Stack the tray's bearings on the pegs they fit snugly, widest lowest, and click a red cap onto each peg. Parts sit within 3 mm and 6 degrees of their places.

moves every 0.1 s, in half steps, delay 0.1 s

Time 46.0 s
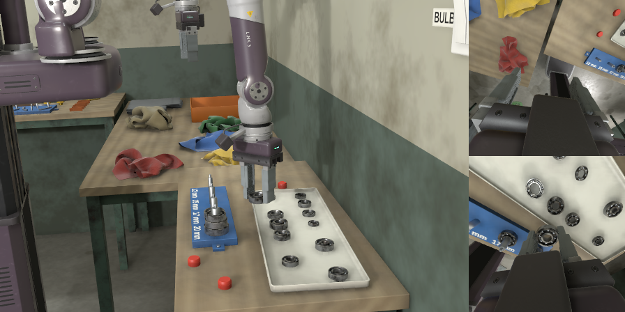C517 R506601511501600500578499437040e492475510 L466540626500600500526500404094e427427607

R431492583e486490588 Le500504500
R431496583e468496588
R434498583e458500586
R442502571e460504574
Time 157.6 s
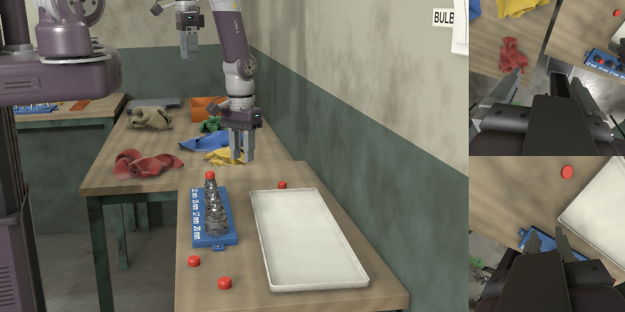C517 R504598568499600500577500437032e482477551 L466540626500600500526500404094e424430606

R580544523
R574548521
R560548517
R540540513
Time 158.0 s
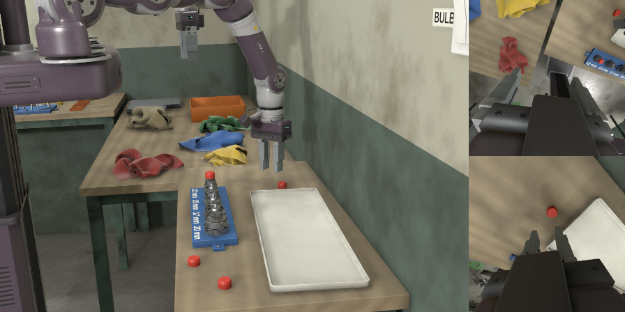C517 R522608573499600499577500437032e487495549 L466540626500600500526500404094e424430605

R518520506
hold
hold
hold
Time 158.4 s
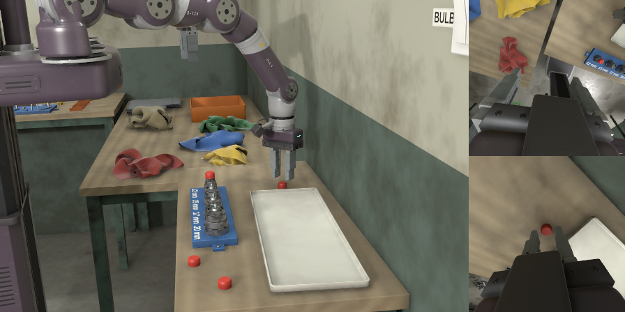C517 R527613575500600500577500437032e487505548 L466540626500600500526500404094e424430605

R499500498
hold
R499508498
R499520498
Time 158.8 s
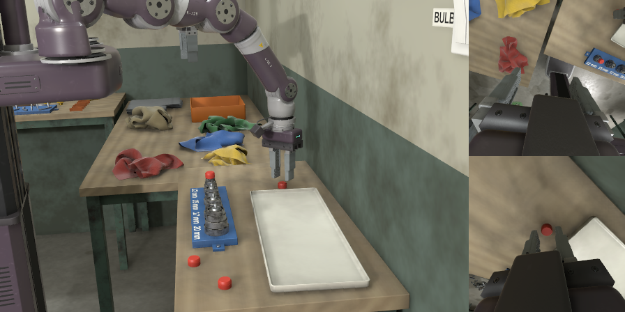C517 R527613575500600500577500437032e487505548 L466540626500600500526500404094e424430605

R497524497
R497520497
R499512498
hold
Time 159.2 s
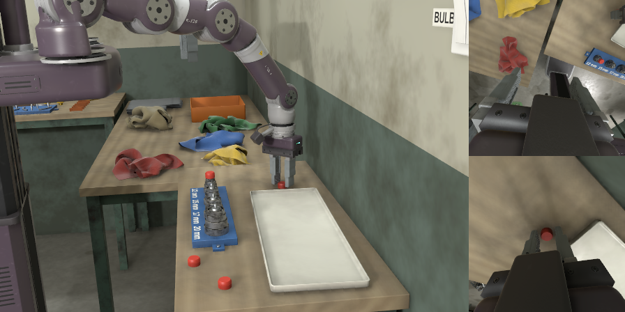C517 R527618575500600500577500437032e487511547 L466540626500600500526500404094e424430605

hold
R497498497500500500479
hold
hold
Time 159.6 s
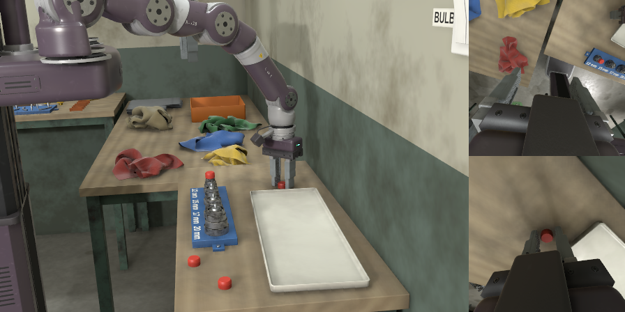C517 R527619575500600500577500437027e487512547 L466540626500600500526500404094e424430605

hold
hold
R493484495
R485462489
R468452475
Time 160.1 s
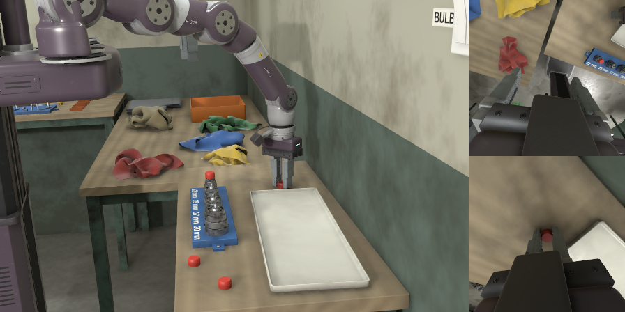C517 R527617575500600500577500437023e487510548 L466540626500600500526500404094e424430605

R446454459500500500500
R436458450
R432464445
R432470445
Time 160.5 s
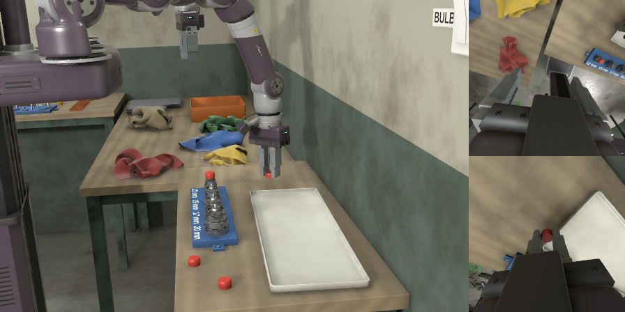C517 R517608568501600501577499437023e487490548 L466540626500600500526500404094e424430606

R430472446
R430476446
R430480446
R434486451
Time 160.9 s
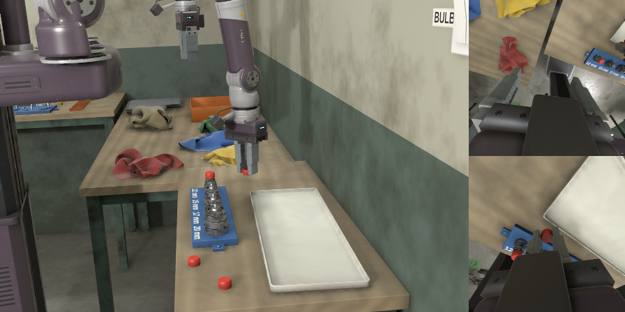C517 R502602556501600500577499437023e486477546 L466540626500600500526500404094e424430606

R446492459
R452494462
R452498462
R452504462
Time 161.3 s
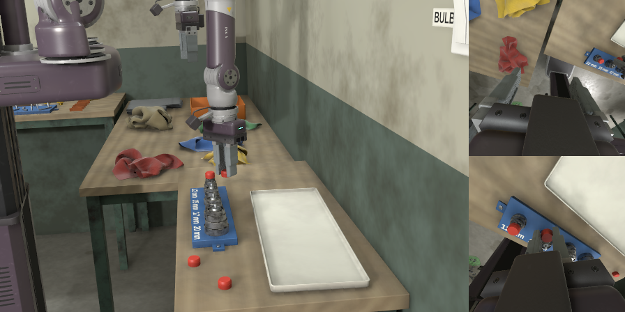C517 R489600546500600500577500437023e484473544 L466540626500600500526500404094e424430606

R464504470
R484502487
hold
hold
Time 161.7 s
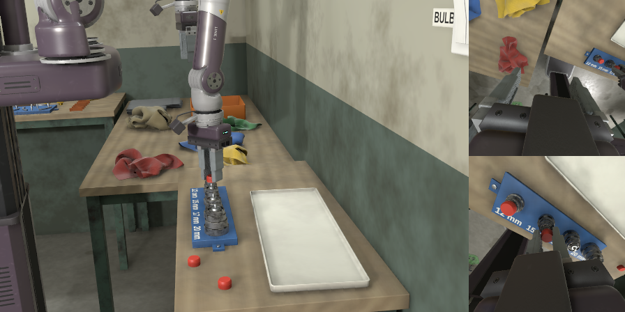C517 R482600541500600500577500437023e484473543 L466540626500600500526500404094e424430606

R499498498
hold
R499500498
R497506500
R497510500
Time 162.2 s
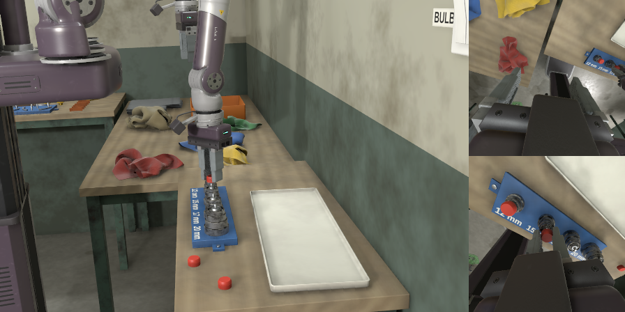C517 R482601541500600500577500437023e484474543 L466540626500600500526500404094e424430606

R499512498
R499512498
hold
hold
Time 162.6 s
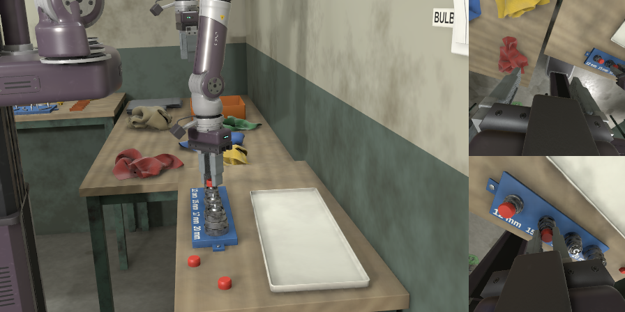C517 R482603541500600500577500437023e485476544 L466540626500600500526500404094e424430606

hold
R499502498
R499510498
R497518497
R497518497
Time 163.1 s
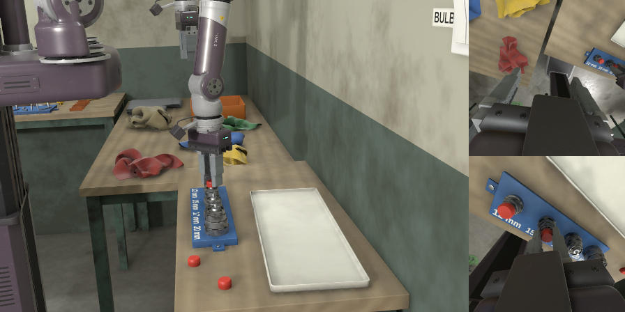C517 R482604541501600500577499437023e485477544 L466540626500600500526500404094e424430606

R499518498
hold
hold
R499506498
R499498498
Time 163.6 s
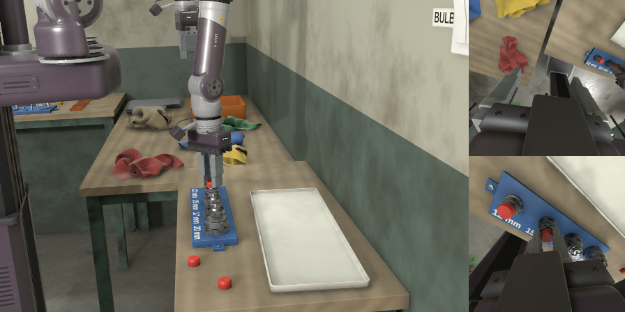C517 R482604541501600500577499437023e485477544 L466540626500600500526500404094e424430606

R499496498
hold
hold
R499494498
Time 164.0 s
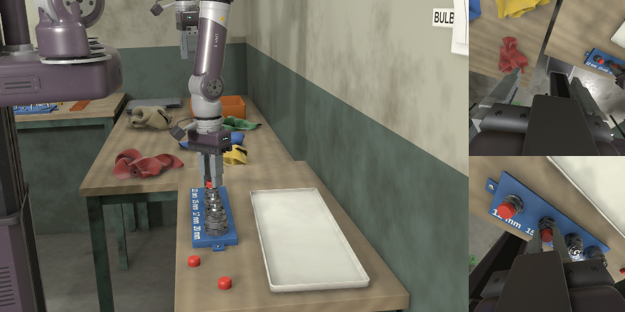C517 R482604541500600500577500437023e485477544 L466540626500600500526500404094e424430606

R499494498500500500510
hold
hold
hold
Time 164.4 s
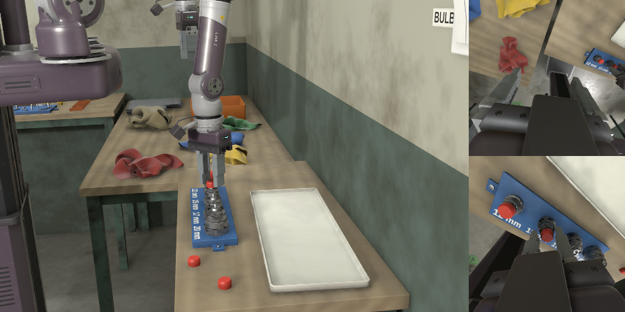C517 R482603541500600500577500437033e485476544 L466540626500600500526500404094e424430606

R499494496
R498462486
R495432470
R492440441
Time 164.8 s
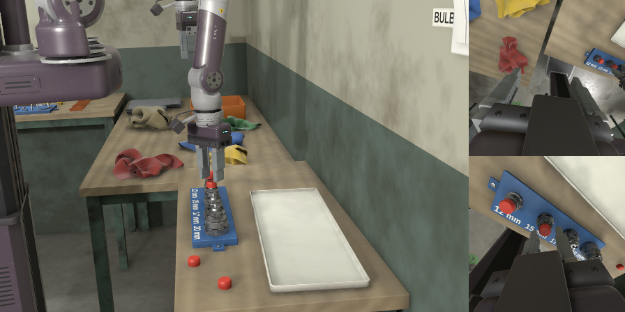C517 R482598539500600500577500437033e485473542 L466540626500600500526500404094e424430606

R489464417
R490484406
R489500401
R489512401
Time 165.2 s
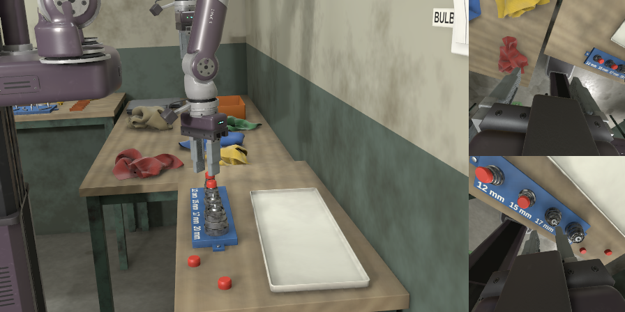C517 R480591521500600501578500437033e488464527 L466540626500600500526500404094e424430606

R488520403
R487526405
R489530407
R489534407
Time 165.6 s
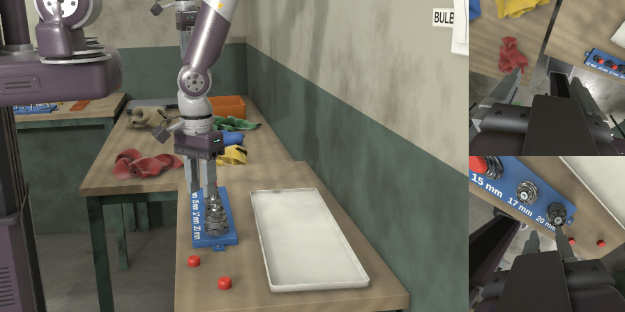C517 R478596500500600501578500437033e495470503 L466540626500600500526500404094e424430606

R490538408
R490544414
R489550420
R491552437
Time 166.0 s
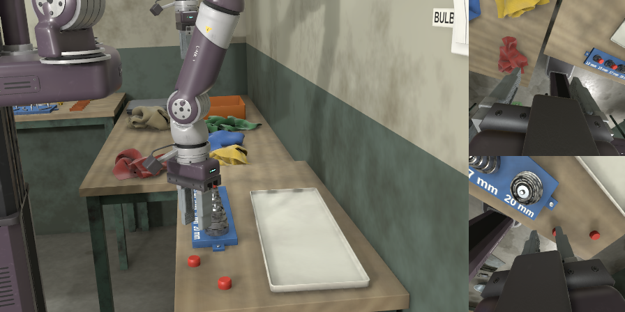C517 R476605481500600501578500437033e494479477 L466540626500600500526500404094e424430606

R493546458
R496528480
R498508494
hold
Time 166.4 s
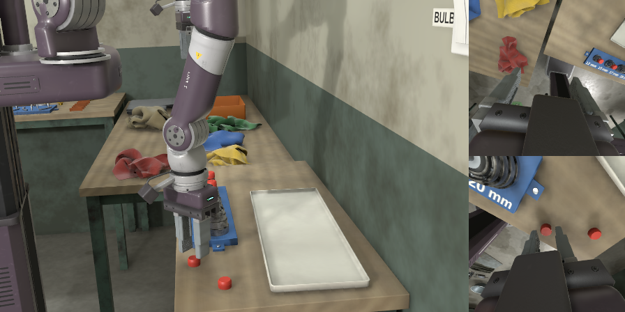C517 R476613473500600500578500437033e490488466 L466540625500600500526500404094e424430606

hold
R497498500
hold
R498506501
R498518504
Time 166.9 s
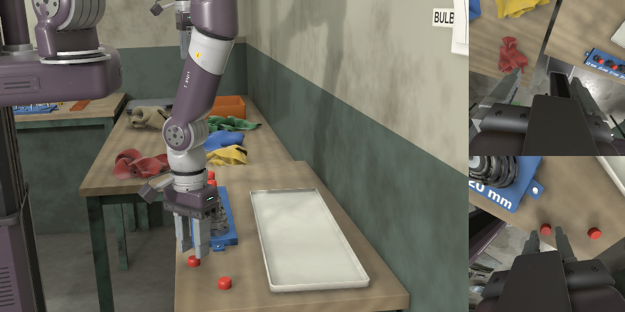C517 R476613473500600500577500437033e490488466 L466540626500600500526500404094e424430606

R495522504
R497520503
R498514501
hold
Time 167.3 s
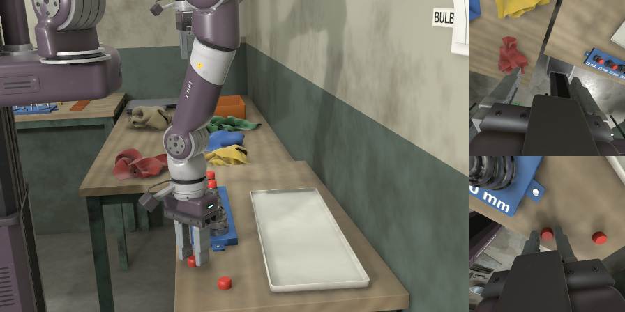C517 R476618473500600500578500437033e491493466 L466540626500600500526500404094e424430606

hold
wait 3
R497498503
hold
hold
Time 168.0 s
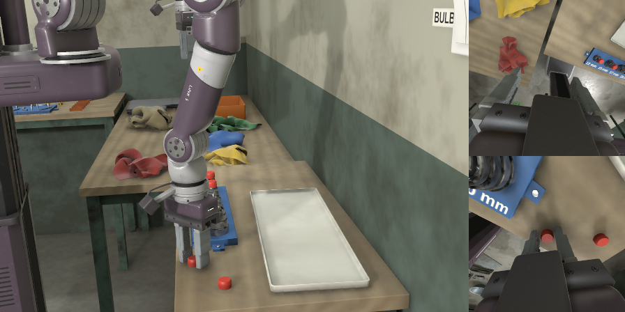C517 R475619474500600500577500437033e491494466 L466540626500600500526500404094e424430606

hold
R497498500500500500478
hold
hold
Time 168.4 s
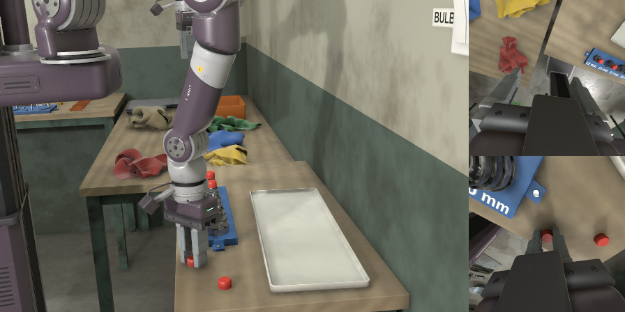C517 R475619474500600500578500437023e491494466 L466540626500600500526500404094e424430606

hold
R500486503
R501462507
R503444519
R510436536
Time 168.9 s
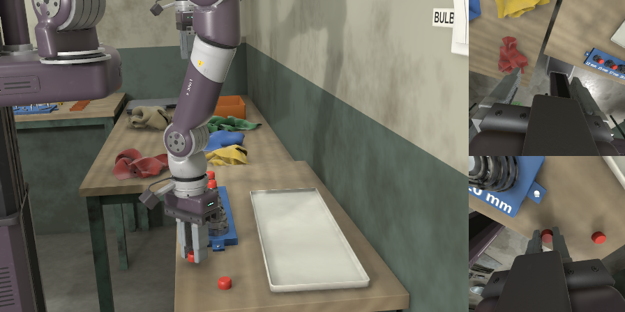C517 R476615474500600500577500437023e491490467 L466540626500600500526500404094e424430606

R516436552
R521442561
R522452568
R523462573
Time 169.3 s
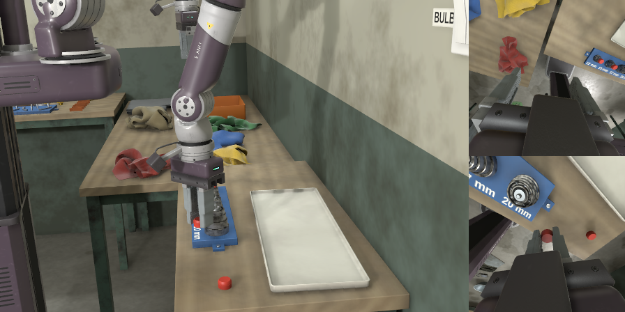C517 R479601484500600499577499437023e494476481 L466540626500600500526500404094e424430606

R523480570
R521502561
R514512541
R504506517
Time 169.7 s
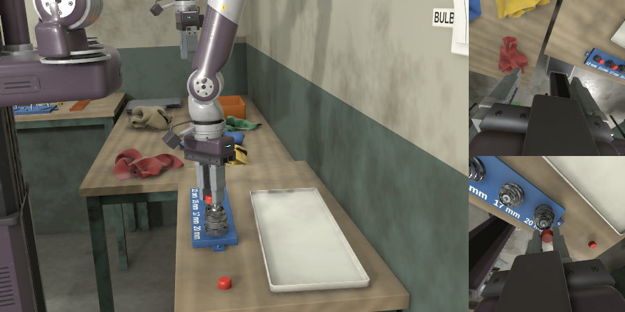C517 R485597499500600499577499437023e495471500 L466540626500600500526500404094e424430605

hold
hold
hold
R500506500
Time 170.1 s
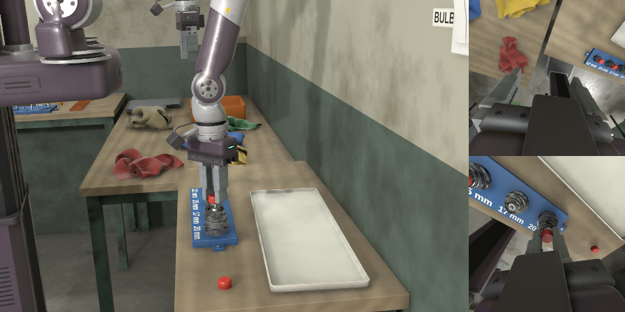C517 R485598501500600500577500437023e495472502 L466540626500600500526500404094e424430606

R501512502
R500514500
R499512498
hold
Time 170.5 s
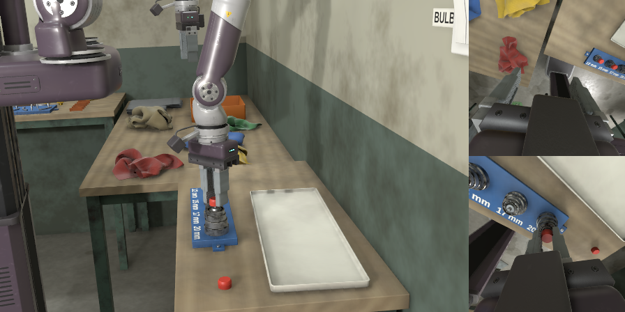C517 R486600501500600500577500437023e496474502 L466540626500600500526500404094e424430606

R498500501
hold
hold
R498510501
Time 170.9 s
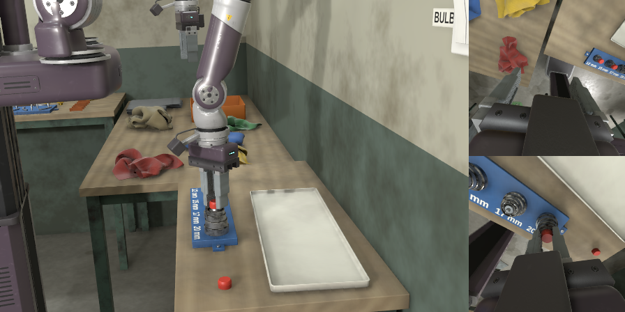C517 R486601501500600500577500437023e496475502 L466540626500600500526500404094e424430606

R498518501
R498518501
hold
hold
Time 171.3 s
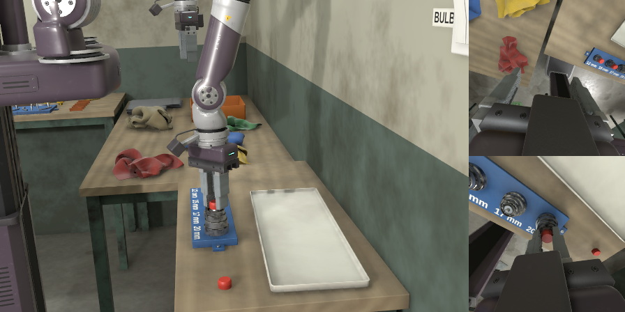C517 R486602501501600499577499437023e497476502 L465540626500600500526500404094e424430606

hold
R498506501
R498498501
R498496501
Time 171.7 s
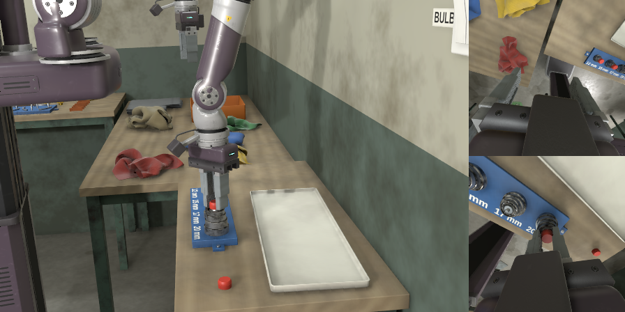C517 R486602501500600500577500437023e497476502 L466540626500600500526500404094e424430606

hold
hold
R498496501500500500510
R498496501500500500509
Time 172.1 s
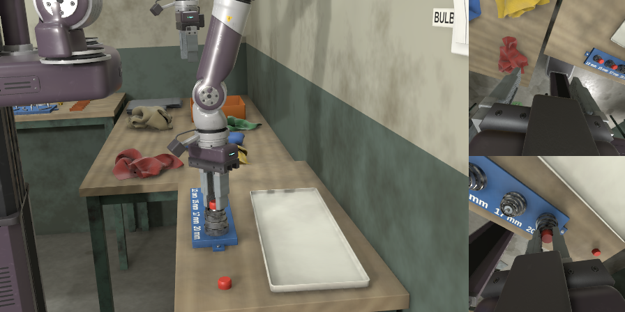C517 R486602501500600500577500437023e496476502 L466540626500600500526500404094e424430606

hold
hold
R497490500
R499456496
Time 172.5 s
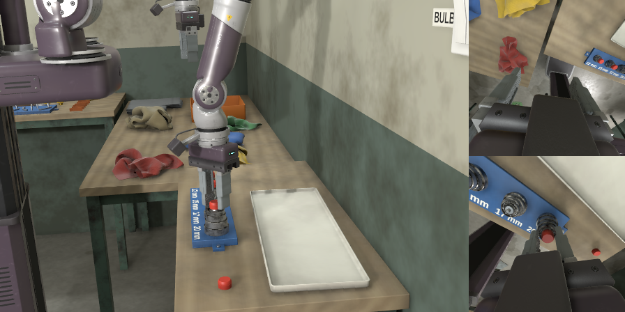C517 R486601502500600500577500437032e496475503 L466540626500600500526500404094e424430606

R500426484
R501452449
R505494414
R508524398
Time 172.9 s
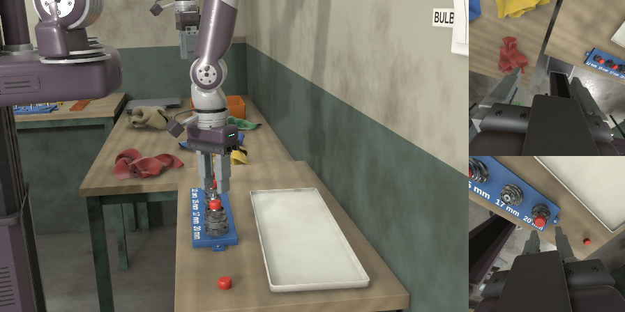C517 R486591494500600500578500437032e492464496 L466540626500600500526500404094e424430606

R509538397
R509544400
R506548403
R504552407
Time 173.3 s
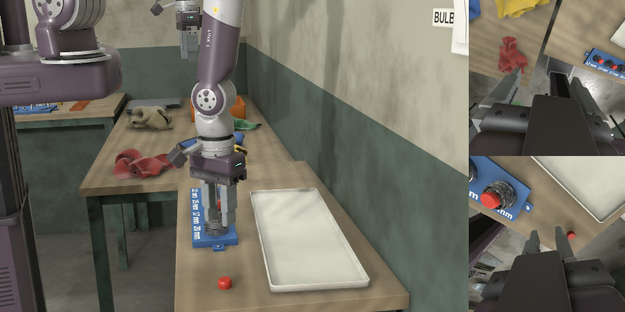C517 R489600472500600501578500437032e490471474 L466540625500600500526500404094e424430606

R504554412
R504550428
R504540449
R501522473
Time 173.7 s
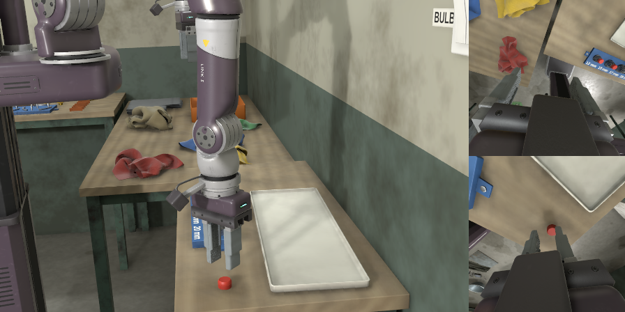C517 R490611454500600500578501437032e486483458 L466540625500600500526500404094e424430606

R499506493
hold
hold
R498510501
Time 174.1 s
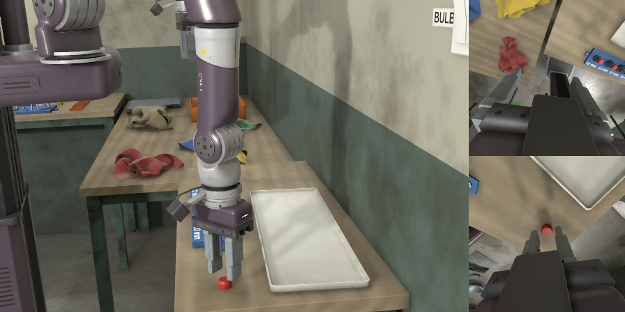C517 R490613452500600500577500437032e486486456 L466540626500600500526500404094e424430606

R498524501
R497524500
R496516501
R497508503
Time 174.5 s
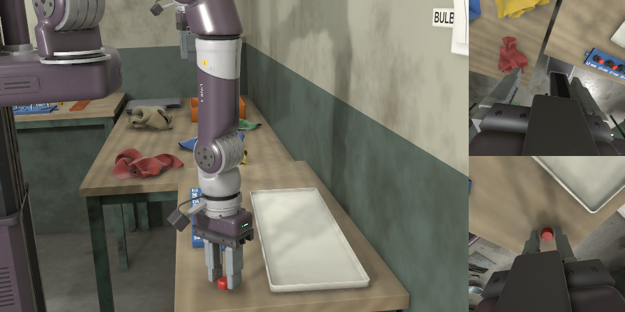C517 R490618452500600500577500437032e486490456 L466540625500600500526500404094e424430606

hold
hold
hold
R497498500500500500479
hold
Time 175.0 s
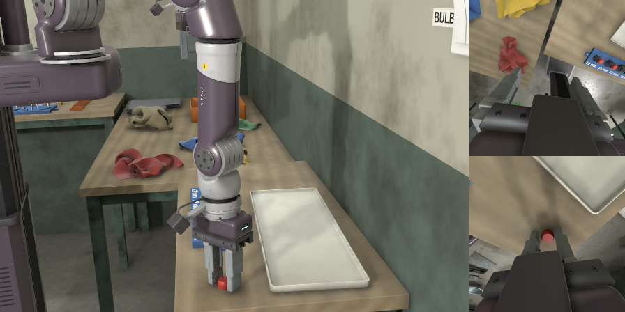C517 R490619452500600500577500437032e486492456 L466540626500600500526500404094e424430606

hold
R498498501
R500484503
R498460504
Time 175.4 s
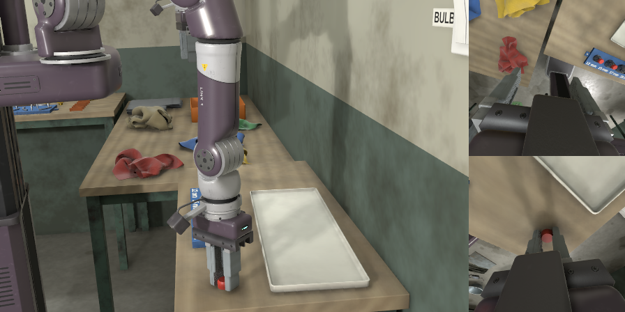C517 R490619452500600500577500437023e486492456 L466540626500600500526500404094e424430606

R496440520
R492430546
R492434570
R490446587e525448560 Le500502500
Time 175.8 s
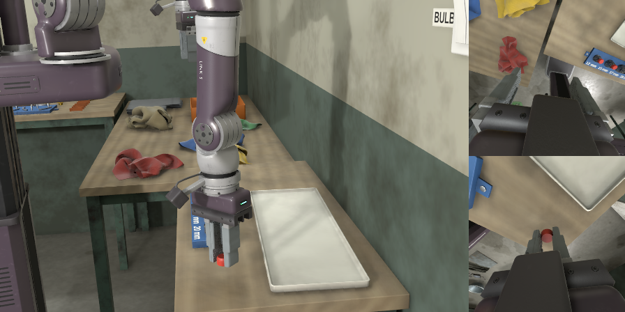C517 R490607457500600499577499437023e487480460 L466540625500600500526500404094e424430606

R488460594
R488472600
R487480601
R488484603
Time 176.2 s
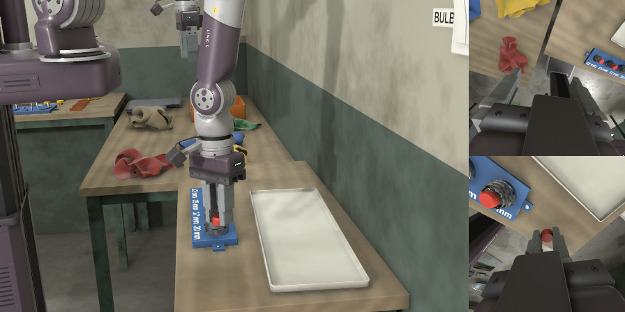C517 R488598477500600499577499437023e492471477 L466540626500600500526500404094e424430606

R488490603
R488496603
R488502603
R488508603
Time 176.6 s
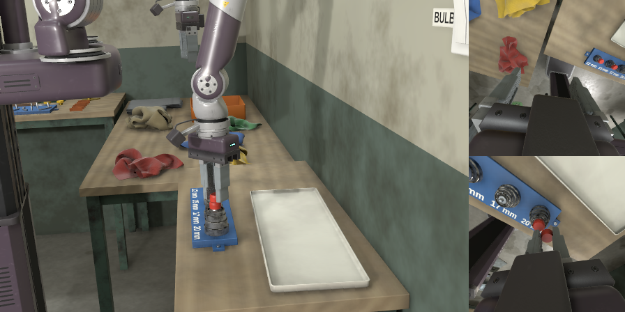C517 R486596499500600499577499437023e495469500 L466540626500600500526500404094e424430605

R489514591
R490520572
R492520546
R497510518
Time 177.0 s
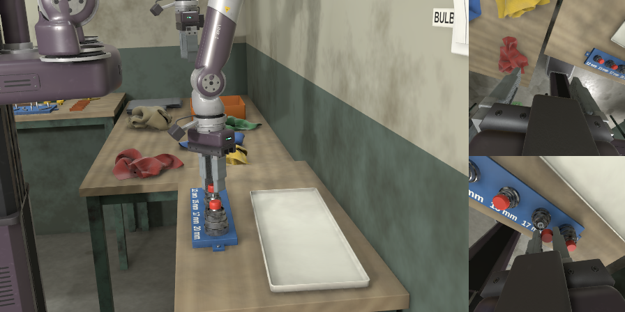C517 R484599519500600499577499437023e493472523 L466540626500600500526500404094e424430605

hold
hold
R497500500
R497502500
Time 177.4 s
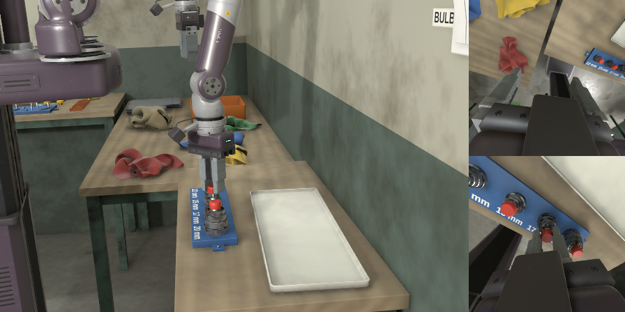C517 R484600521500600500577500437023e492474525 L466540626500600500526500404094e424430605

R497506500
R499510498
R499512498
R499510498
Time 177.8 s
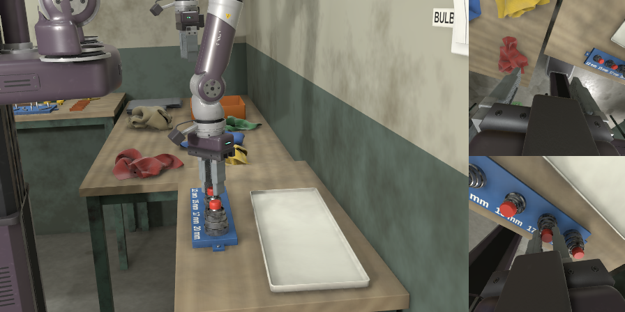C517 R484602521500600499577500437023e493475525 L466540626500600500526500404094e424430605

hold
hold
R497500500
hold
hold
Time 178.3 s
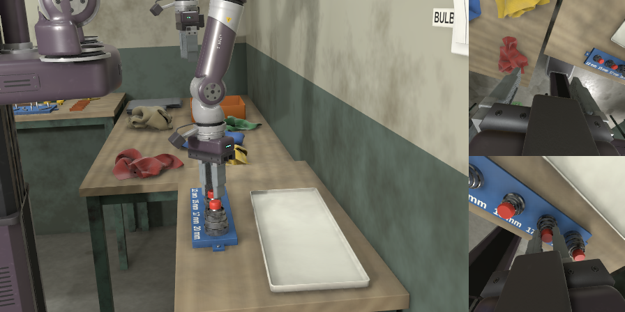C517 R484603521500600500577500437023e493477525 L466540626500600500526500404094e424430605

R499510498
R499518498
R497518500
hold
hold
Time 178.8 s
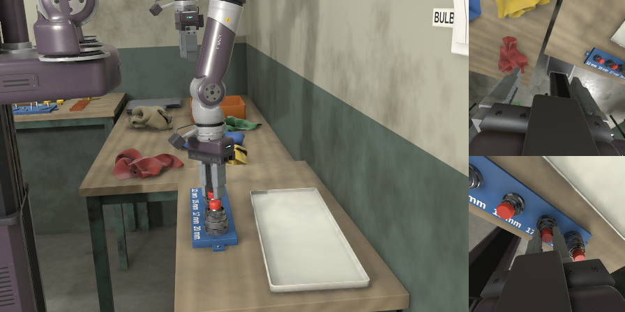C517 R484603521501600499577499437023e493477525 L465540626500600500526500404094e424430606

R497506500
R497498500
R497496500
hold
